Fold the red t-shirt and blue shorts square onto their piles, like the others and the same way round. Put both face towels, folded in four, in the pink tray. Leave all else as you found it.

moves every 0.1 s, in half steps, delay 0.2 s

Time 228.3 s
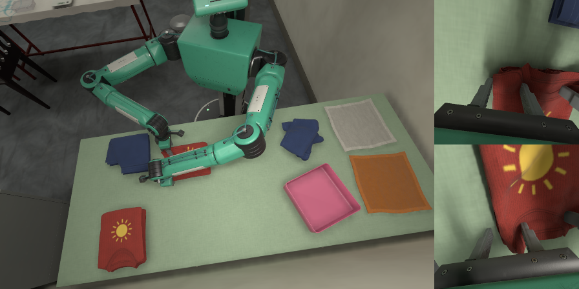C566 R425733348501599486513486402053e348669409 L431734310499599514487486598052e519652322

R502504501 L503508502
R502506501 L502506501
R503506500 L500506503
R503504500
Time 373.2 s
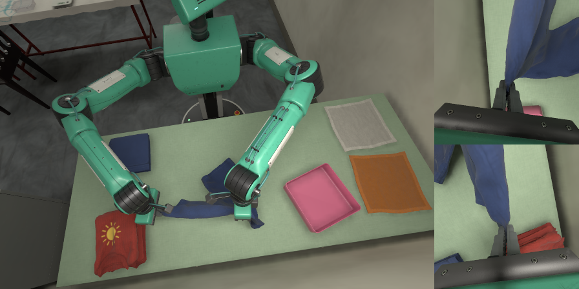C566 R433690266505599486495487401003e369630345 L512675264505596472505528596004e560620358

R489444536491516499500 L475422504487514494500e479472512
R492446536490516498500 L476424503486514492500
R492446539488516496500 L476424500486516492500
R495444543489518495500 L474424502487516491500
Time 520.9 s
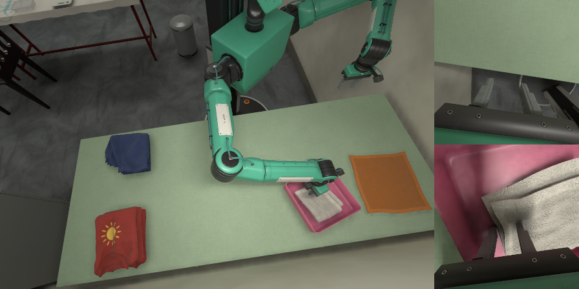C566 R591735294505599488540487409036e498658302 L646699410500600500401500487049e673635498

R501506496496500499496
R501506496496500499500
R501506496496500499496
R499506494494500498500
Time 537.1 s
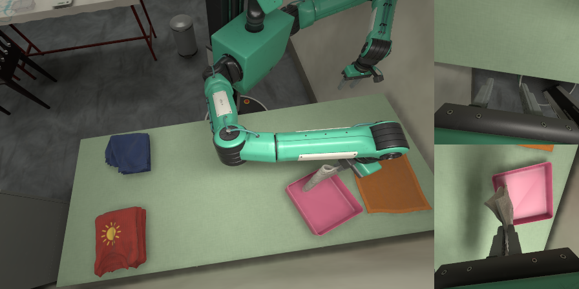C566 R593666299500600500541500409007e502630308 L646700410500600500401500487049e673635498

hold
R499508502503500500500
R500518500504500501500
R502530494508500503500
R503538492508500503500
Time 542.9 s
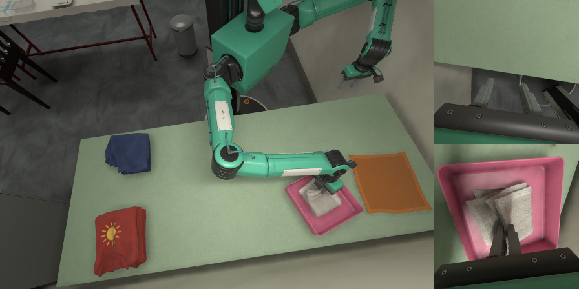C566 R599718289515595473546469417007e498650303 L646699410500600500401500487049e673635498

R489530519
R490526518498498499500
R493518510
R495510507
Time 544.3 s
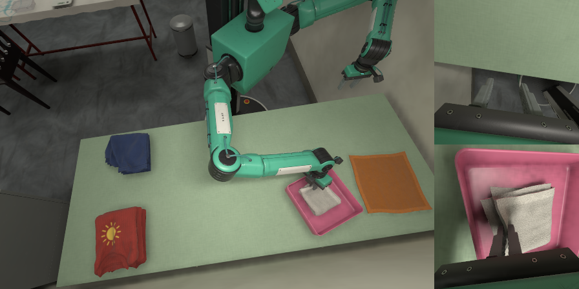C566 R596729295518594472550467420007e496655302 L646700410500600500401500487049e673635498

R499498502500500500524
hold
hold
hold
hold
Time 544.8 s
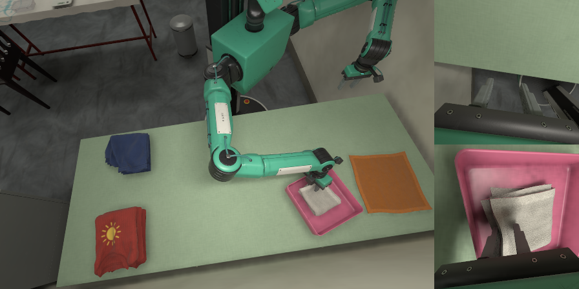C566 R596729295518594472550467420031e496655302 L646700410500600500401500487049e673635498

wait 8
R498488503502500501500
R497480505503500502500
R497468505507500505500
R497462505510502507500
R499458504510504507500
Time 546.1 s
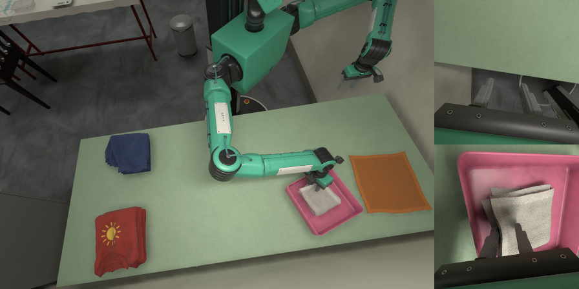C566 R596727296517595473551468420031e496654302 L646700410500600500401500487049e673635498

R500458503510504507503e517478504
R500458503511506508500
R500458503511508508503
R501458506513510506500
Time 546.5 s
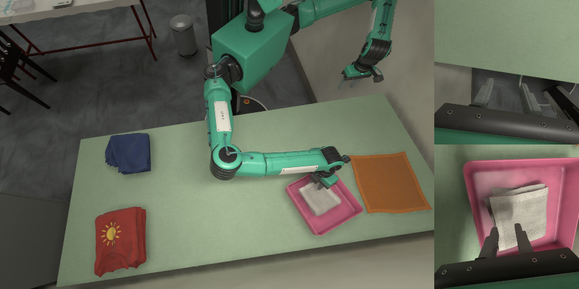C566 R596719296512597480550476417034e497650303 L646700410500600500401500487049e673635498

R502458504513512506504
R502458504513512506500
R505456503511512505504
R503458502511514505500
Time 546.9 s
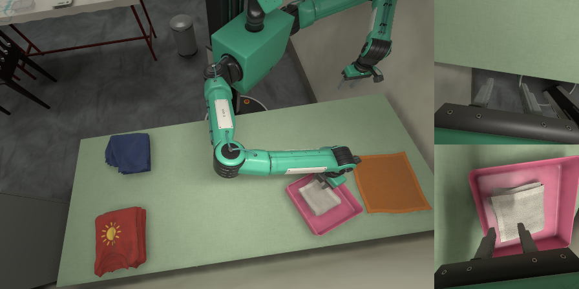C566 R596711297506599488545487412041e500647304 L646700410500600500401500487049e673635498

R503460502511514505500
R503466502509512504500
R503474502508508503500
R500486503
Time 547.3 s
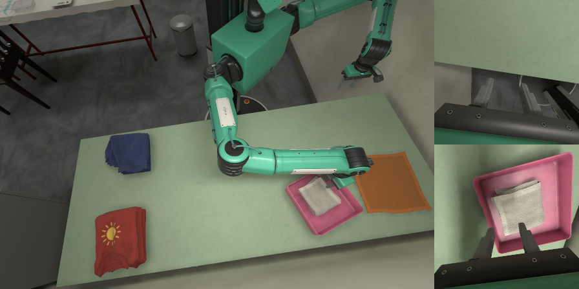C566 R597702297501600496537496407045e503644304 L646700410500600500401500487049e673635498

hold
hold
hold
R504500501500508500500 L496500492
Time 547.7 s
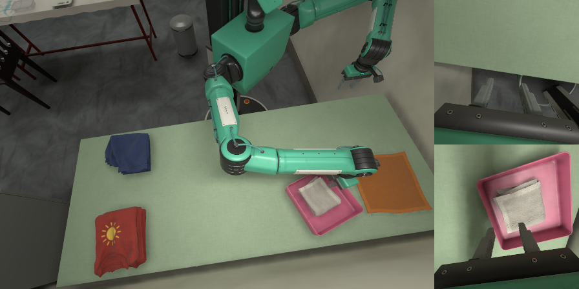C566 R598699297500600500534500406045e505643305 L646700410500600500401500487049e673635498

R510500500500518500500 L495500482
R520502499500528500500 L493502468
R526504498500534500503 L491502460
R527504500500538500500 L489502456498502499500
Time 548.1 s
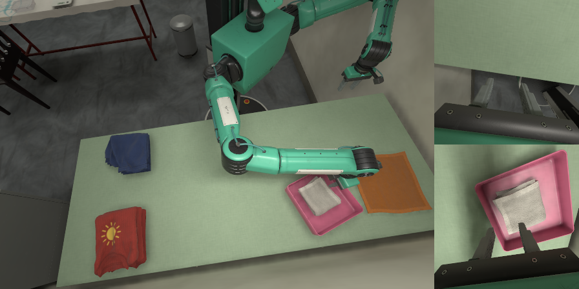C566 R600700297499600500526500403045e506643305 L646700408500600500401500487049e674635496

R526502498498538499500e533494509 L488504458
R527502500498540499500 L488504458500502500500
R528502498498540499500 L491502457500502500500
R528504498500538500500 L491502457
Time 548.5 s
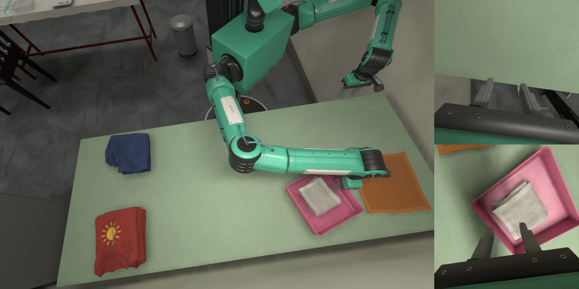C566 R606701297500600500498500400048e512643306 L644701398500600500401500488049e673634486

R527502500500538500500 L489502456
R526502498500538500500 L489502456500502500500e492496453
R527502500498540499500 L489502456
R527502500498538499500 L490502459498502499500
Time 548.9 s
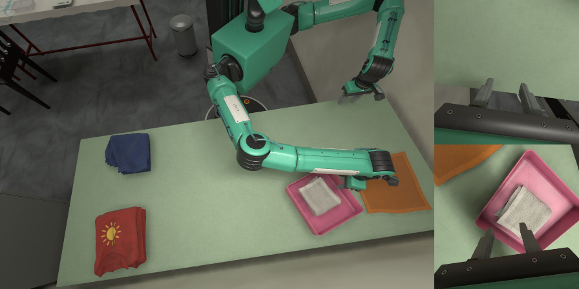C566 R612702296500600500470500405048e518642308 L642702389500600500401500489049e673634476

R527502500498538499500 L490502459
R527504500500538500500 L491504457
R527504500500540500500 L489504456500502500500
R527502500500540500500 L489504456
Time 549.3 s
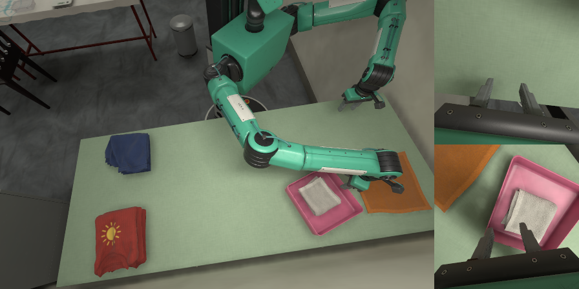C566 R618703296500600500444500417048e524643310 L640702380501600500400501490049e671633467

R527502500498538499500 L491502457
R527502500498538499500 L490502459499502502500e487504456
R528502498498538499500 L490502459
R527502500500538500500 L489504456498502499500
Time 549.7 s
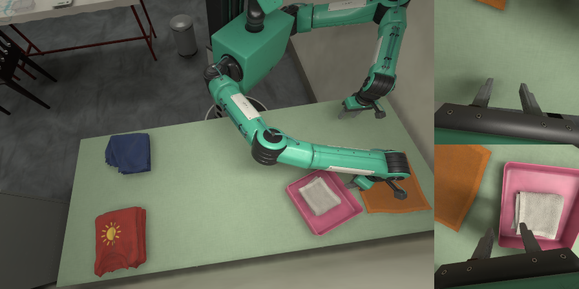C566 R624704295500600500423500436048e531644313 L639703370500600500400501491049e668635458

R527504500500538500500 L489504456
R527504500500540500500 L491502457
R527502500498540499503 L491502457500502500500
R527502500497538500500 L490502459
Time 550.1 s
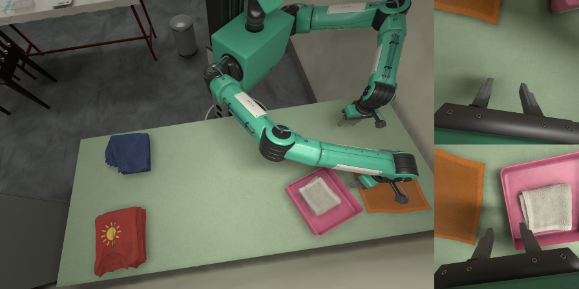C566 R630705295500600501408500460048e538645316 L637704361501600500400501492049e665635449

R527500500498536499500 L490502459
R522500500500530500500 L492502465e481506467
R514500500500522500500 L494502477498502499500e486504475
R508500503500512500500 L495498489e492502487
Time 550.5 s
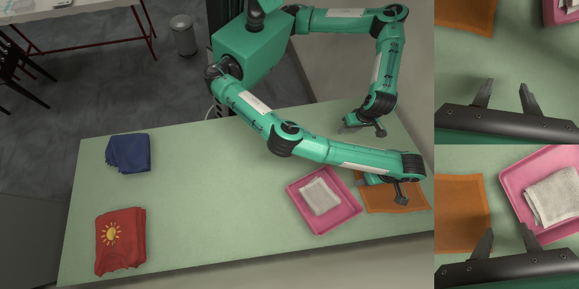C566 R636706294500600500401500487051e545646320 L635705352500600500400500493049e661637441

hold
L499498502
hold
hold
hold
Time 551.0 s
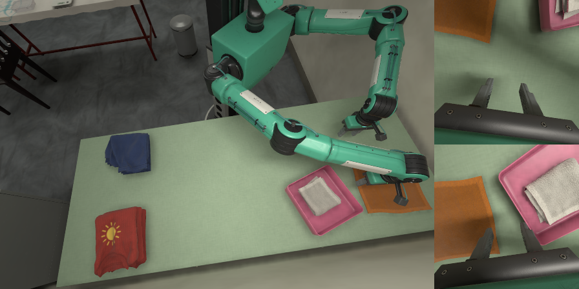C566 R638706294500600500400500494051e548647322 L635706349501600500400501494049e659637438

L500498503
hold
L500498503
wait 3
B503500499
B512502497
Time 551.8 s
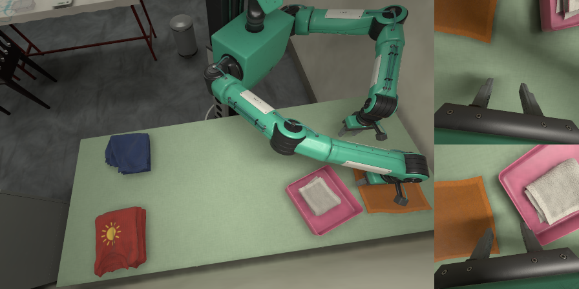C566 R638706294500600500400500494051e548647322 L635706349501600500400501494049e659637438

B525504495
B536505492
B542506490
B542506490
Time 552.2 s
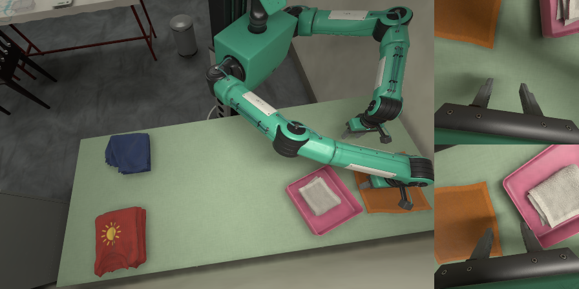C566 R641705289500600500400500495051e551647319 L639705344501600499400501495049e663637434

L494494505500500500500 B537505491
L495494507 B527504494
B515502497
hold
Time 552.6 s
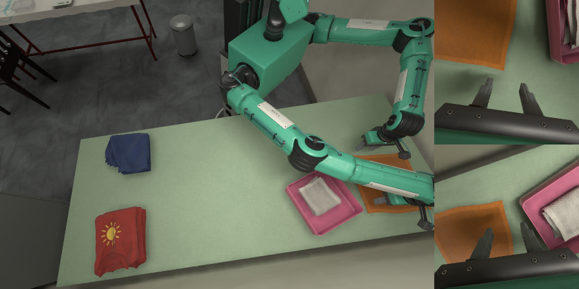C566 R651706275500600500400500498051e561647308 L650706330500600500400500498049e676637419

hold
hold
hold
hold
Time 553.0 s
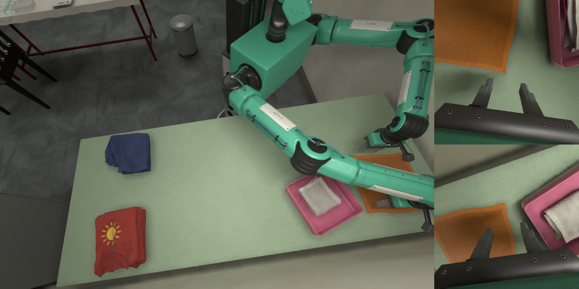C566 R651705274500600500400500498051e563647305 L651705329501600500400501498049e679637417

hold
hold
hold
hold
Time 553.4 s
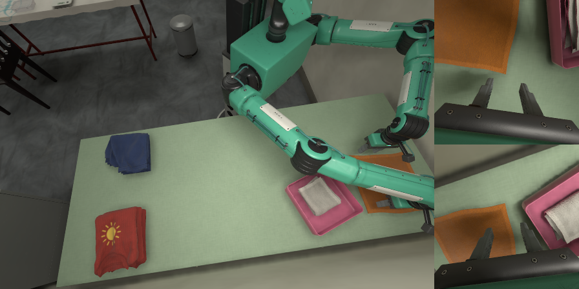C566 R652706273500600500400500498051e563647305 L651706329501600500400501498049e679637416

R499500502500500500497 L499500502
R500510503500500500497 L499510502
R504520505 L500522503500500500497
R505534506500500497500 L502536501
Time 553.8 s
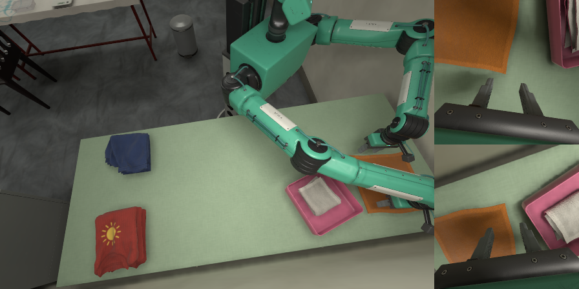C566 R652706273500600500400500498048e563647305 L651706329501600500400501498049e679637416

R508544506500500497497 L502546501501500498500
R504550505500500497500 L500550500500500497500
R502552504500500497500 L499552502500500497500e498522489
R499550502499500494500 L499552502500500497500
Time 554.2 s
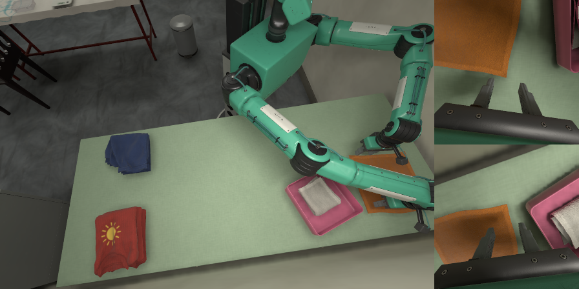C566 R653714274501600500400501498045e564651305 L652714329501600500400501498046e679641415

R499552502499500494500 L499550502499500494500
R497552500499500494500 L499552502499500494500
R499550502501500496500 L499550502501500496500
R497540500 L499542502500500497500
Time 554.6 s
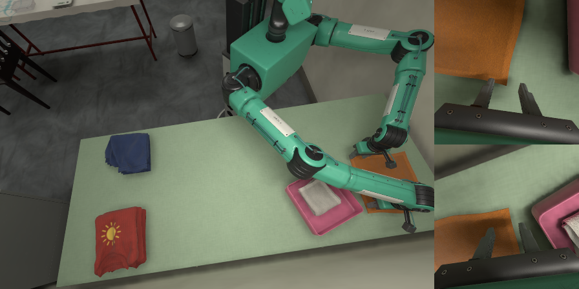C566 R654726274504600500400504498045e563656304 L652726329504600500400504499046e679646413

R498528503500500497500 L499528502500500497500
R498514503 L499512502
hold
L499498502
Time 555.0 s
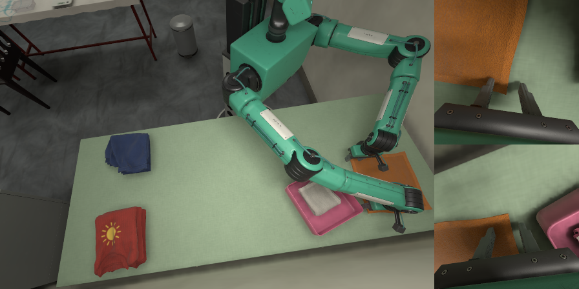C566 R653734274507600500400507498045e562661303 L652734329506600500400506499046e679650412

hold
L499500502
R499500502 L499502502
R499504502 L499504502
R498506503 L499504502
R498506503 L500506500
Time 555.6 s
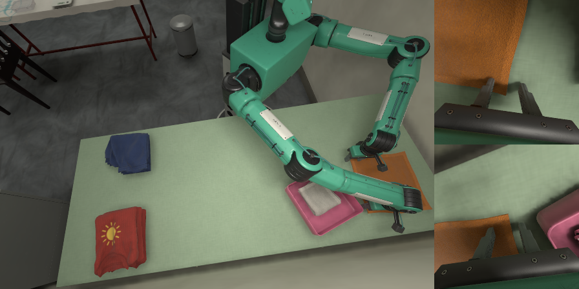C566 R653734274507600500400507498045e562662303 L652734329506600500400506499046e679651411

R499506502 L500506503
R499506502 L500504503
R499504502 L500504503
R499504502 L499506502
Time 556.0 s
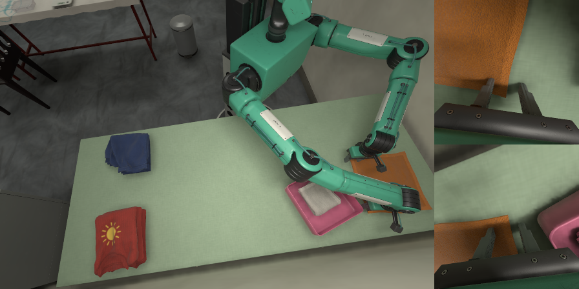C566 R653736274507600500400507498045e562663303 L652736329506600500400506499046e679652411

R499506502 L499506502
L499506502
hold
hold
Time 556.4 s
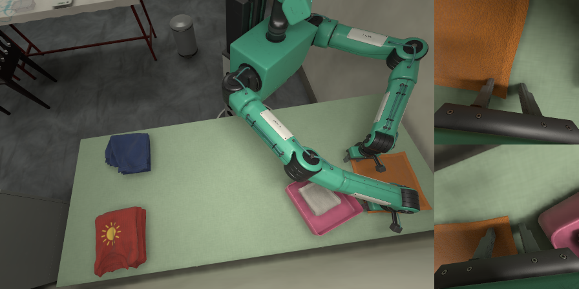C566 R653736274507600500400507498045e562663303 L652737329507600500400507499046e679652411

R500506503500500500497 L502506501500500500495
R502506504501502498500
R503506502501502498495 L504506501501500498496
R505506503
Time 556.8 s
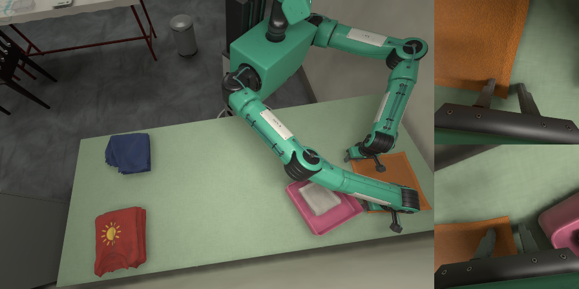C566 R653736274507600500400507498043e563663303 L652737329506600500400506499042e679653411

R506506502500500497496 L506506502500500497496
R506506502
R506506502501500496496 L509506501501498496495
hold
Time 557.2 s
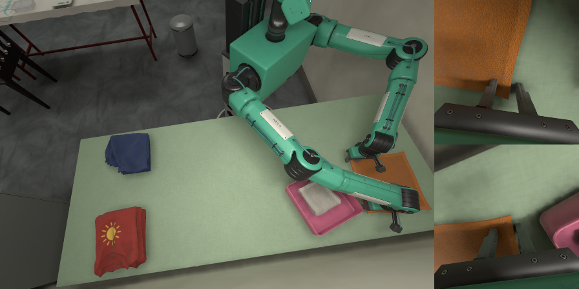C566 R654736274508600500400508499035e563664303 L652737329508600500400508499035e679653411

R506506502501500496495 L509506501501500496496
R509504501 L510506502499500494500
R509504501499500494496 L510506502499500494495
R508506503499500494500 L513506502499500494500
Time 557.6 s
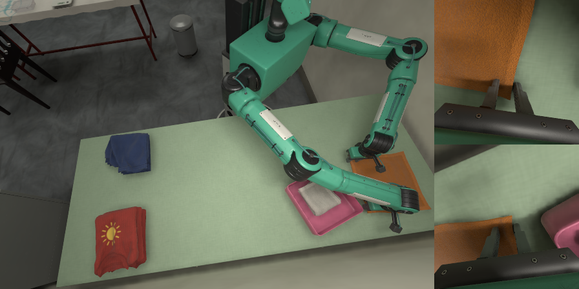C566 R655736274509600500400509499027e563664303 L653737329509600500400509499027e678652410

R506504502500500493495 L513504502500500493496
R508504503500498493500 L513504502501498491500
R508504503500498493496 L510506502501500491495
R509504501500500493500 L510506502500500493500
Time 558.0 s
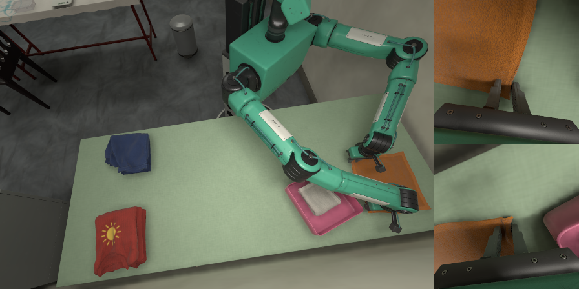C566 R656736274513599500401513499020e562664303 L654737329513599500401513499020e678652410

R509504501500500493496 L510504502500500493496
L512504504
R506504502500500497493 L508504503500500497494
R503504502500500497493 L506506502498500499494
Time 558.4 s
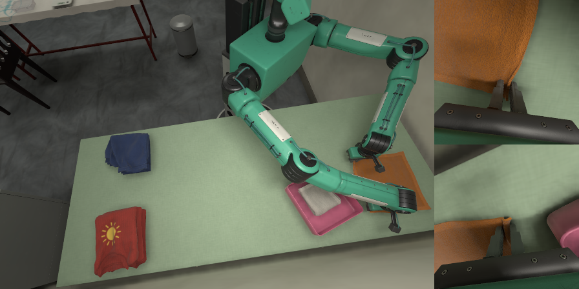C566 R657736274516599500401516499013e561664302 L655737329517599501401517499012e677651410

hold
R500502503
hold
R500504503 L503504502501500498490
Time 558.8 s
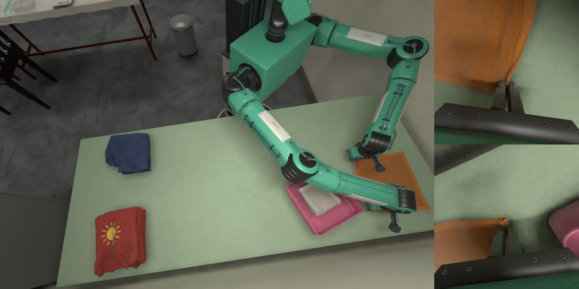C566 R657736274518598500402518499006e560664301 L655737329517599500401517499006e678650410

hold
hold
R500506503500500500490
hold
R500504503
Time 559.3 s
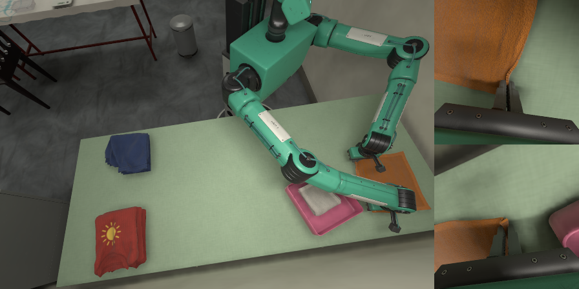C566 R657736274518598500402518499006e560664301 L656736329518598500402518499003e677650410

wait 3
R500490503500498503500 L502494504500498503500
R503472502499498504500 L504476505501498506500
R507450505499498504500 L507454507501498506500
R509432509499498504500 L510434510501498506500
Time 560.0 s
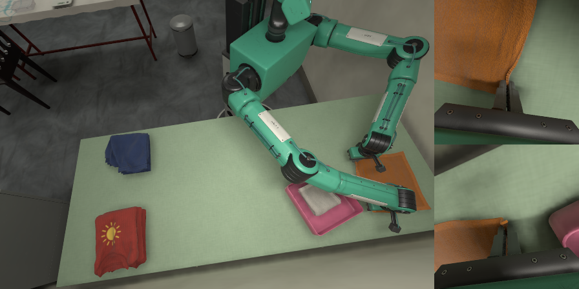C566 R657736274517599501402517498004e560664301 L656736329518598500402518498003e677650410

R511424512500498507500 L511424512501498506500e508468520
R515426518500498507500 L513428516501498506500e508468523
R519428521 L518428520501498506500e510470527
R517430524499498504500 L514432525501498506500e513474531
